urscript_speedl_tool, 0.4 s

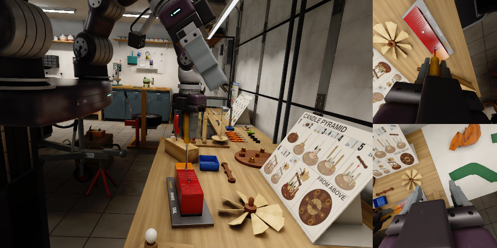R 49 6 372, 56 82 -10, -18 0 -98, 70. L 13 180 673, 1 100 -1, -78 2 62, 27. Base. Camera 386, 1 22 98, 100 -5 0

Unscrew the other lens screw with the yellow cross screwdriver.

speedl(in_tool([0.000, 0.000, 0.000, 0.00, 0.00, 0.00]), a=5) # right
rq_move(65) # right
speedl(in_tool([0.001, 0.000, 0.017, -0.02, 0.01, -0.35]), a=5) # left
rq_move(255) # left
set_base([0.000, 0.000, 0.000])
